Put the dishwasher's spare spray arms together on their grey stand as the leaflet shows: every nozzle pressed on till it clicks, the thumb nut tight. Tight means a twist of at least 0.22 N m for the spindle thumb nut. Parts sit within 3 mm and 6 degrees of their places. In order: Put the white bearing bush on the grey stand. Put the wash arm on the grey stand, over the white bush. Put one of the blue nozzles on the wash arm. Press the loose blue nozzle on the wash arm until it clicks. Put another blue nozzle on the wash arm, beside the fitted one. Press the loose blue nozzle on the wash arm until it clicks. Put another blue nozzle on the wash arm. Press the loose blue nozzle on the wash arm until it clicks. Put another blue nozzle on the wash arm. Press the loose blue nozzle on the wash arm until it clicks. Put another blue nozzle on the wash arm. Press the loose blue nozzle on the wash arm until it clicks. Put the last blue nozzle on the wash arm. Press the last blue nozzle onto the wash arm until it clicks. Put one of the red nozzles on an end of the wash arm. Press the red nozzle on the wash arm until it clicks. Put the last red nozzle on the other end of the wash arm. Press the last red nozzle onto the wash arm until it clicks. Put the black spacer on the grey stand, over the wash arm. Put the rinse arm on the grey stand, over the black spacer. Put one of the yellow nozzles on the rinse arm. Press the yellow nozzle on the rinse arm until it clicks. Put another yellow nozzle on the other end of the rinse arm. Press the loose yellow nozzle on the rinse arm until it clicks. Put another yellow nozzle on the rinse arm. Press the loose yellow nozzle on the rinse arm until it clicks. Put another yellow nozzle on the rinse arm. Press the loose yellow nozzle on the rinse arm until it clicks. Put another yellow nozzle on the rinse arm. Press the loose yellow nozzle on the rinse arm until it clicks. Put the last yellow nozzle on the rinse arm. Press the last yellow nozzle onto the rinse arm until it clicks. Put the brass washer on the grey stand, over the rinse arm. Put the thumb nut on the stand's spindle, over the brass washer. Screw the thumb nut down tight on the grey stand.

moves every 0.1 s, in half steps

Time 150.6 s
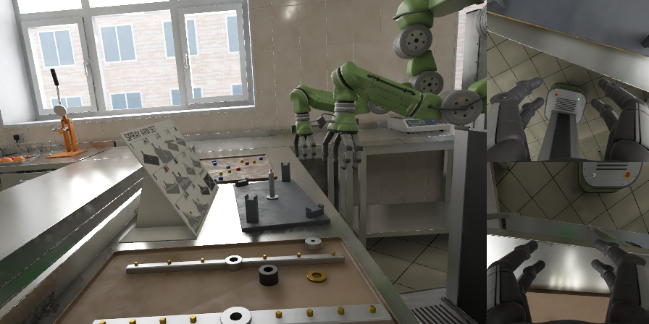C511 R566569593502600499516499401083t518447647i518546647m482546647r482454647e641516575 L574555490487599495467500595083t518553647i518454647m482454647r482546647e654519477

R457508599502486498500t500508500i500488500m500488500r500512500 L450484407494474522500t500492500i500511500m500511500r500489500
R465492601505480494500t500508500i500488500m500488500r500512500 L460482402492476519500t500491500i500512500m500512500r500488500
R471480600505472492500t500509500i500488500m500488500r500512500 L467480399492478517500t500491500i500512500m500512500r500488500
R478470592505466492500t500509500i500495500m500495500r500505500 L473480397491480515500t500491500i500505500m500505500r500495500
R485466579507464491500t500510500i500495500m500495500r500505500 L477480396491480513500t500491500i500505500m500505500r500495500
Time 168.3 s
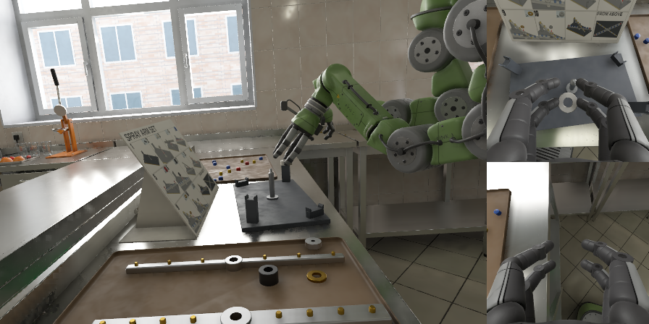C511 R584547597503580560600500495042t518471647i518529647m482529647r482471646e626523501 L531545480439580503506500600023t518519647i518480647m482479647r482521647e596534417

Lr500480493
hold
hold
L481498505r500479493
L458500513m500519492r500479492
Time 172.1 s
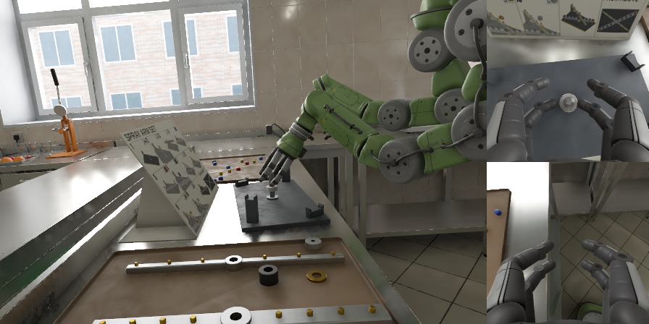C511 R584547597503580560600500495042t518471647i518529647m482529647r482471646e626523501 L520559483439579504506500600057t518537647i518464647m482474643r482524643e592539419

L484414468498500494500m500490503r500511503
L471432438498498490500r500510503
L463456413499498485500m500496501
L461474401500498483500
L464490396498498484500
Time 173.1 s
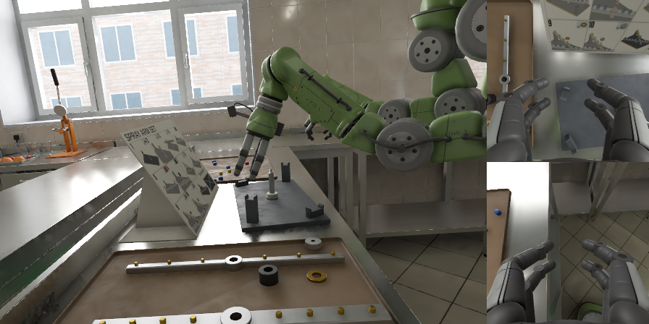C511 R584547597503580560600500495042t518471647i518529647m482529647r482471646e626523501 L503544438462592502504500600057t518537647i518464647m482463646r482536646e583528403

L472514395499498485500
L474516396499498485500
L476518396499498485500
L478518395499498485500
L481520396497500486500
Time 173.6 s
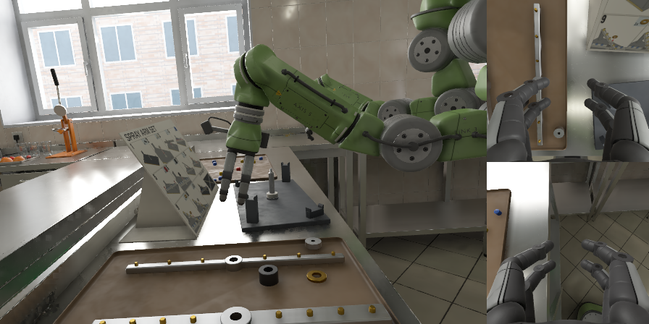C511 R584547597503580560600500495042t518471647i518529647m482529647r482471646e626523501 L496549410475597502503499600057t518537647i518464647m482463646r482536646e578525394

L481520396497500486500
L483520397499498485500
L487524396499498485500
L489526395498498488500
Re498502501 L493526396498498488500e479482465
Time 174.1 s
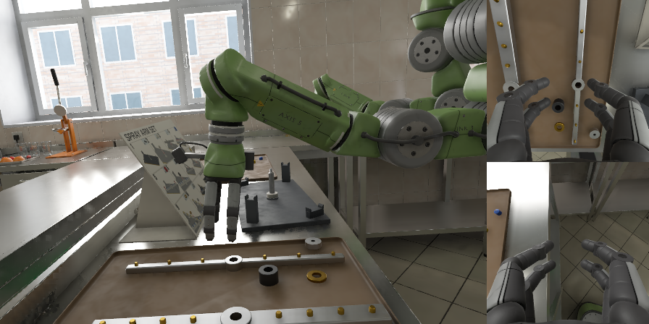C511 R584547597503580560600500495042t518471647i518529647m482529647r482471646e626523501 L492556382489599501502500600057t518537647i518464647m482463646r482536646e571522384

L498524398498500488500
R502498499 L505526398498500490500
L513528403499498492500
L518526412500498494500
L525520431499500496500
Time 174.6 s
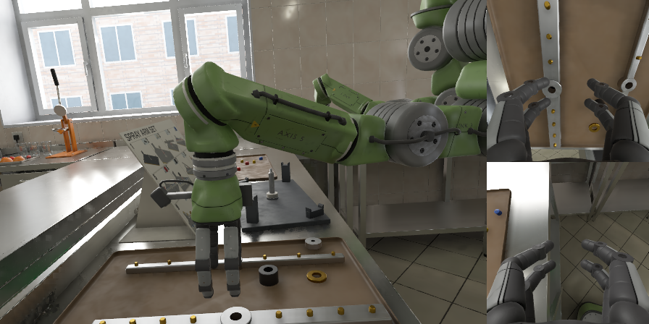C511 R584547597503580560600500495042t518471647i518529647m482529647r482471646e626523501 L494564355499600501501499600057t518537647i518464647m482463646r482536646e567519374

L529516451
L519508476497500499500
hold
hold
L502498499
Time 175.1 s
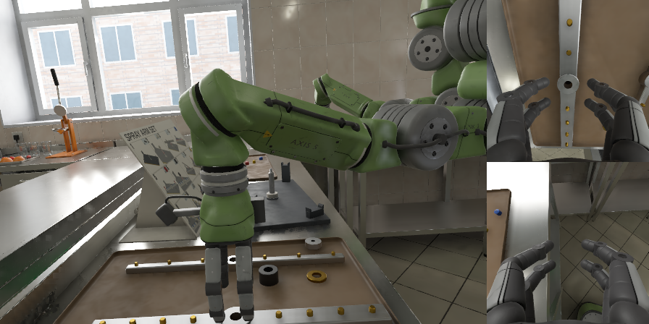C511 R584547597503580560600500495042t518471647i518529647m482529647r482471646e625523501 L497566348500600500502500600057t518537647i518464647m482463646r482536646e569520373

L502500499
L500512500
L498524501
L498530501
L500530500
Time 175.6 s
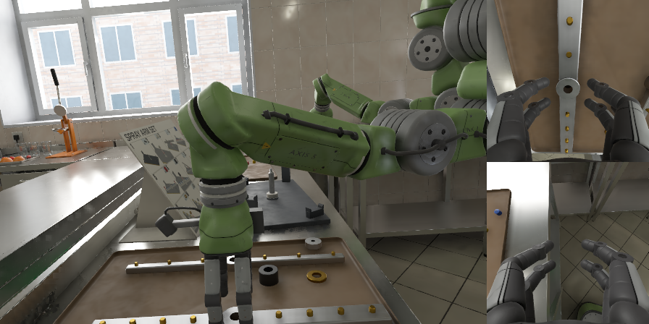C511 R584547597503580560600500495042t518471647i518529647m482529647r482471646e626523501 L497571348500600500501500600057t518537647i518464647m482463646r482536646e569522373

L502526499
L502522499
L502518499
L502512499
hold
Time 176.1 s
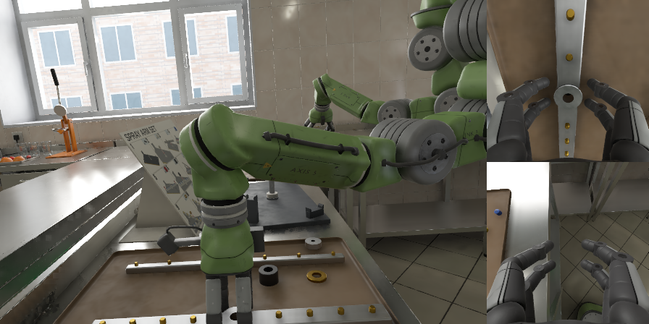C511 R584547597503580560600500495042t518471647i518529647m482529647r482471646e626523501 L497577348500600500502500600057t518537647i518464647m482463646r482536646e569525373

L503502501
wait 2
L502500499
hold
L502502499r500501501
L502506499i500499500
L502508499
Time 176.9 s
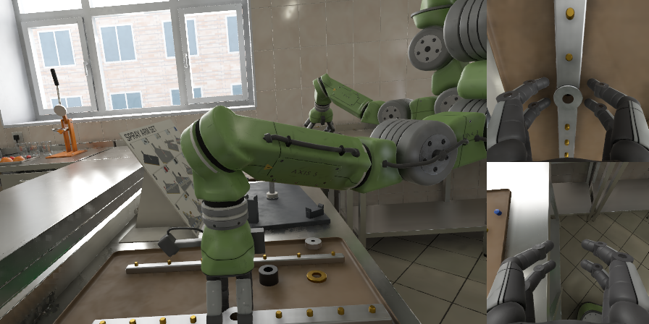C511 R584547597503580560600500495042t518471647i518529647m482529647r482471646e625523501 L497577348500600500501500600058t518537647i518463647m482463646r482536646e569525373

Lr500502501
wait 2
L502502499t500495499i500505500m500505500r500495500
L502496499
Lt500495500
L502496499t500496500i500505500m500505500r500495500
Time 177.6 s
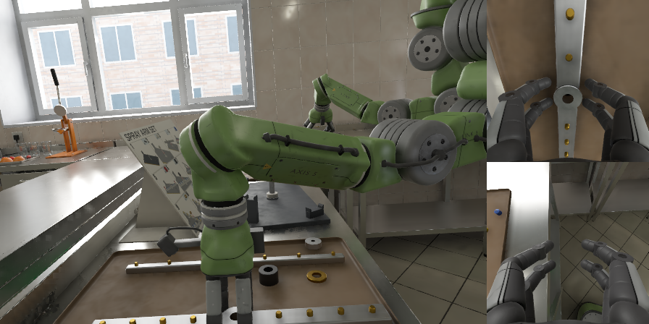C511 R584547597503580560600500495042t518471647i518529647m482529647r482471646e625523501 L497577348500600500501500600049t518533646i518467647m482467646r482532646e569525373

Lt500496500i500505500m500505500r500495500
Lt500495500i500505500r500495500
Lt500496500i500505500m500505500r500495500
Lt500496500i500505500m500505500r500495500
Lt500496500i500505500r500495500
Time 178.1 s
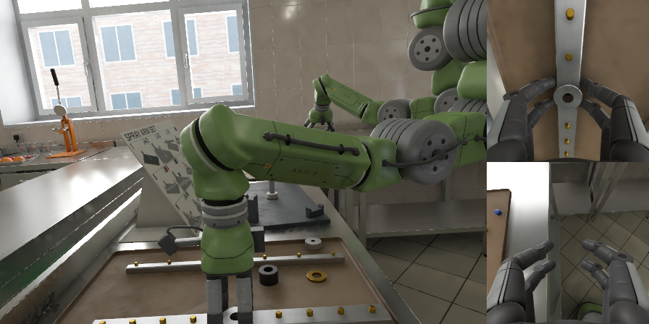C511 R584547597503580560600500495042t518471647i518529647m482529647r482471646e625523501 L497577348500600500501500600037t518526646i518474647m482474646r482526646e569525373

Lt500496500i500505500m500504500r500495500
Lt500496500i500505500m500504500r500500501
Lt500501500i500501500m500501500r500501500
Lt500490497i500515495m500514496r500484495
Lt500480492i500529487m500529488r500469486
Lt500471487i500539479m500538480r500459478
Lr500461479
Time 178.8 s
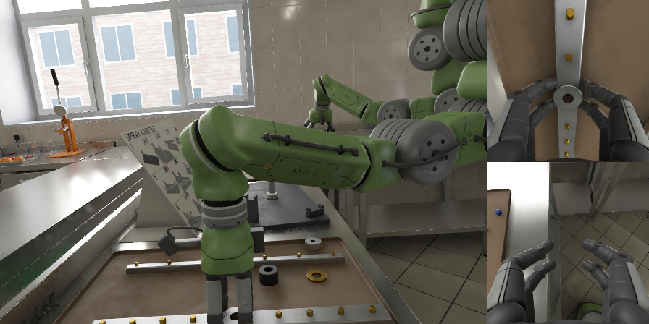C511 R584547597503580560600500495042t518471647i518529647m482529647r482471646e625523501 L497577349500600500501500600027t518522646i518478646m482478646r482522646e569525373

Lt500474488
Lr500462480
hold
L504496500
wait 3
R502484499 L502466499
R502472499e493500509 L499438503500498500500
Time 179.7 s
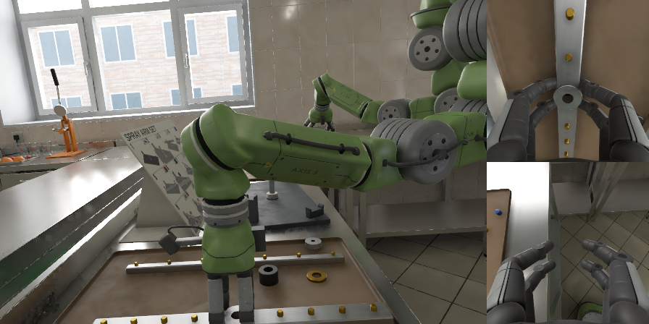C511 R584546597503580561600500495042t518471647i518529647m482529647r482471646e625523501 L497575349500600500501500600027t518522646i518478646m482478646r482522646e569524373

R503480501 L479420518501492502500
L465416537500484500500
R503498501 L464422558500474500500
L475438577500466500500
L487450586500464500500
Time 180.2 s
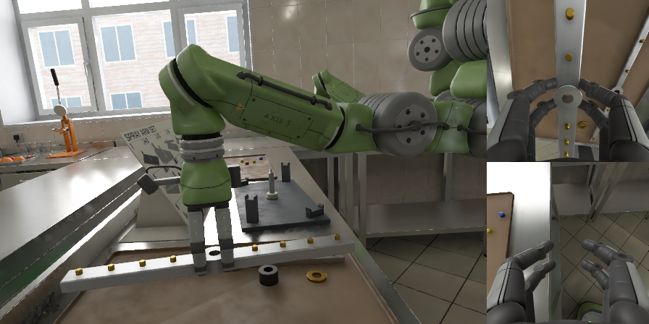C511 R584543597503580561600500495042t518471647i518529647m482529647r482471646e625523502 L490556361500600500482500598027t518522646i518478646m482478646r482522646e563514376

L494458588500462500500
L500466585500462500500
L502470587501462502500
L505474588503464501500
L505476588502464499500
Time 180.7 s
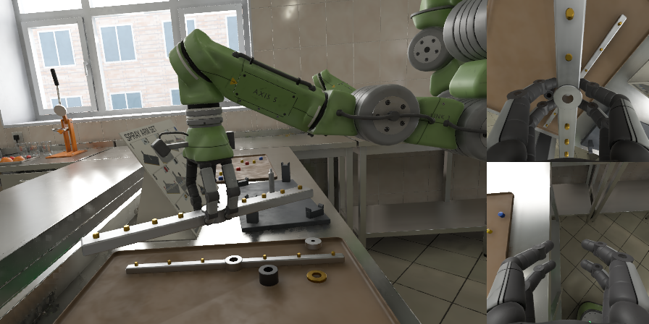C511 R584543597503580561600500495042t518471647i518529647m482529647r482471646e625523502 L489548382500600499452500588027t518522646i518478646m482478646r482522646e562511386

L509480586502464499500
L511482586500462500500
L512482585500462500500
L513484587502464499500
L515486586502464499500
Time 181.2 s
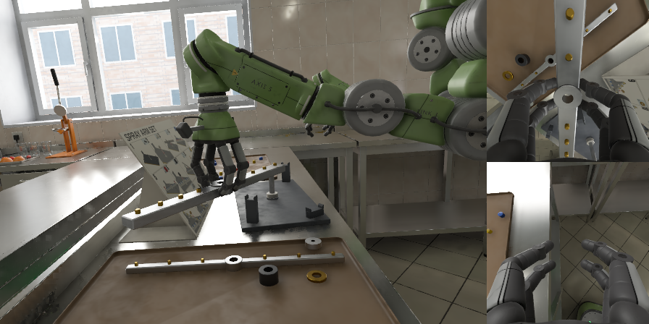C511 R584543597503580560600500495042t518471647i518529647m482529647r482471646e625523502 L491543409500600500422500563027t518522646i518478646m482478646r482522646e562508395

L517486585500462500500
L516486584501462502500
L519490585503462501500
L521490584502462499500
L521492584500464500500
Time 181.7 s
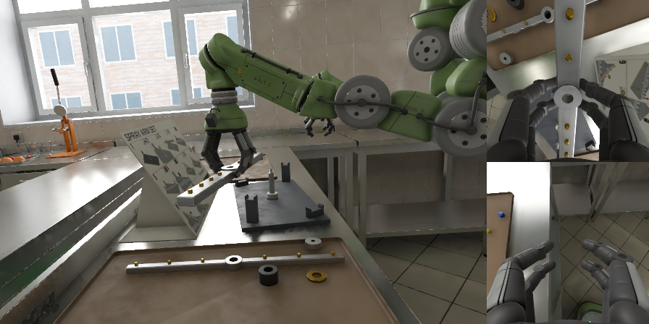C511 R584543597503580560600500495042t518471647i518529647m482529647r482471646e625523502 L496541432500600500405500531027t518522646i518478646m482478646r482522646e562506406

L523492583501464502500
L524494583503462501500
L526494582502462499500
L529494583502462499500
L531498582501462502500
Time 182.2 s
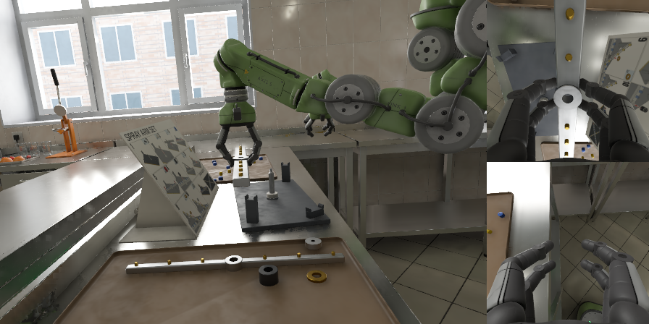C511 R584543597503580560600500495042t518471647i518529647m482529647r482471646e625523502 L502541456501600499400500495027t518522646i518478646m482478646r482522646e562505417

L534500579501464502500
L538502580503464501500
L543506576503462501500
L552512570502464499500
L557516560502468499500
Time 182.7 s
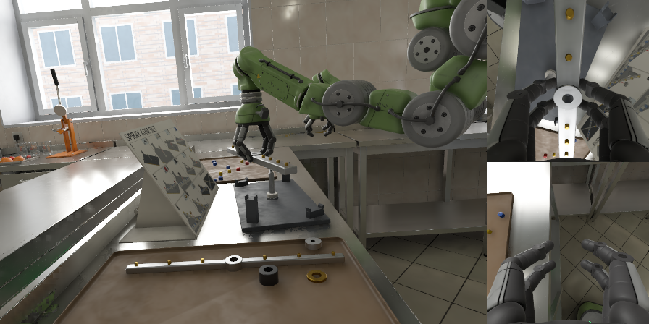C511 R584543597503580560600500495042t518471647i518529647m482529647r482471646e625523502 L511543476500600499407500464027t518522646i518478646m482478646r482522646e565508429

L556518537503476501500
L550518513503486501500
L530508500
Le510460492
Le504456494
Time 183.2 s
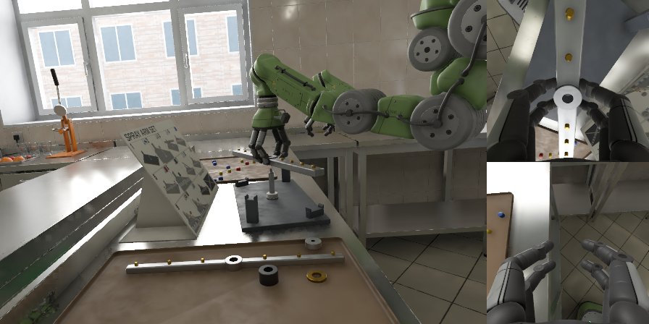C511 R584543597503580560600500495042t518471647i518529647m482529647r482471646e625523502 L523547484499600500413500450027t518522646i518478646m482478646r482522646e571513430

L501498497499500498500
hold
hold
hold
hold
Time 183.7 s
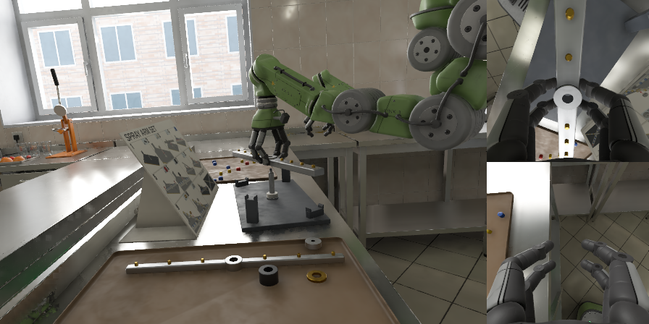C511 R584543597503580560600500495042t518471647i518529647m482529647r482471646e625523502 L523547484500600500413500450027t518522646i518478646m482478646r482522646e571512430

R502496495
R504496494 L500498496
hold
hold
R501496497 L503504497
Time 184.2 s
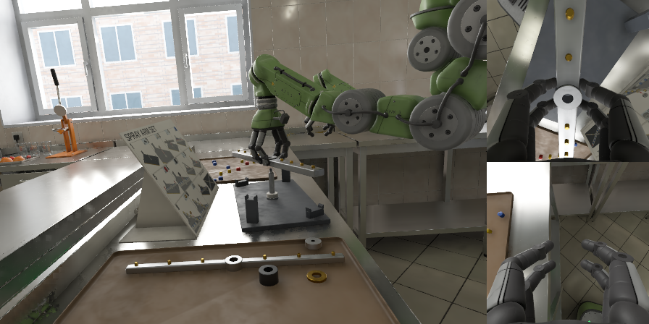C511 R584543597503580560600500495042t518471647i518529647m482529647r482471646e625523502 L522548483500600500413500450027t518522646i518478646m482478646r482522646e571513430

L503514497500502500500
L503518497e499512498
L500516496501500502500e503508497
L500526496e505512496
L501538497e505520496
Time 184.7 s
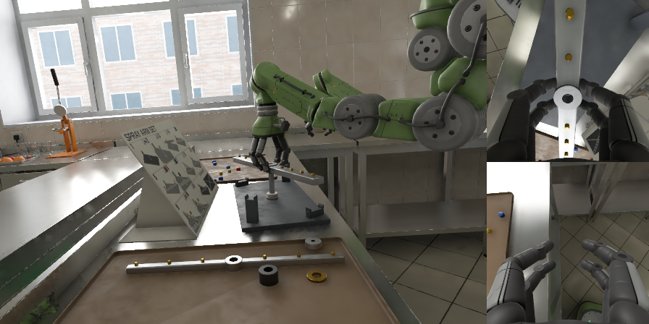C511 R584543597503580560600500495042t518471647i518529647m482529647r482471646e625523502 L522554483500600500413500451027t518522646i518478646m482478646r482522646e572516429

L503546497e504522494
L501560497
L498552501
L502542499
L501528497
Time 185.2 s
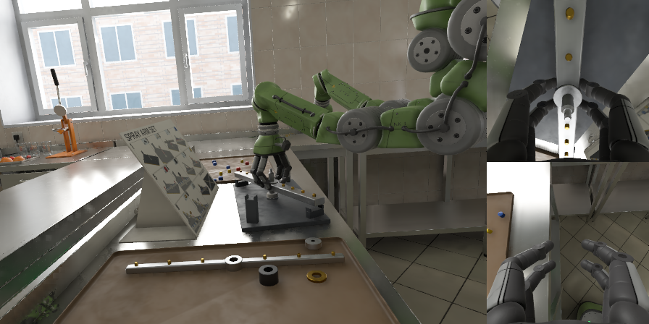C511 R584543597503580560600500495042t518471647i518529647m482529647r482471646e625523502 L523567483500600500413500451027t519522645i518478646m482478646r482522646e573524428

L501514497
L502504499
L502502499
hold
hold
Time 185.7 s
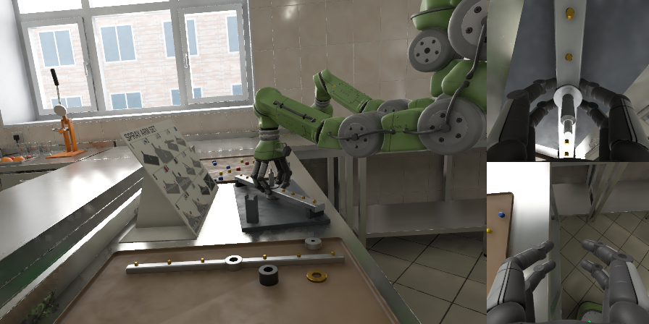C511 R584543597503580560600500495042t518471647i518529647m482529647r482471646e625523502 L523570483500600500413500451027t519522645i518478646m482479646r482522646e573526427

hold
R475498501500496500500 L501502497t500486495i500521492m500520492r500479492
R444500504500490500500 L501500497t500499500i500501500m500501500r500499500
R422506508500482500500 Lt500501500i500499500m500499500r500501500
R409510513500474500500 L500494500t500501500i500499500m500499500r500501500
